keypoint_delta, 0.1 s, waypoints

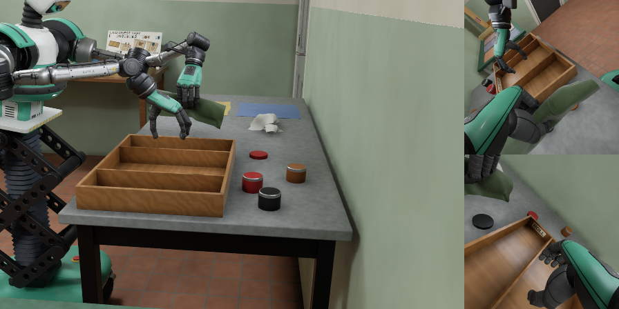R -170 374 1295, 0 100 5, 98 -1 19, 60, tips 15 9 124, 21 84 125, 4 84 125, -13 85 121, -28 87 110. L -154 346 1553, -6 99 14, 17 -12 98, 0, tips 17 -34 124, 22 -50 126, 4 -47 124, -13 -47 122, -28 -51 109. Base. Camera 1325, 1 32 95, 100 -3 0

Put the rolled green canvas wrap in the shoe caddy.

R500499501500501499500500499t500500500i500500500m500500500r500500500l500499500 L499499500500501500500501500t499484495i498511496m501500500r500500500l501501500 B500482500
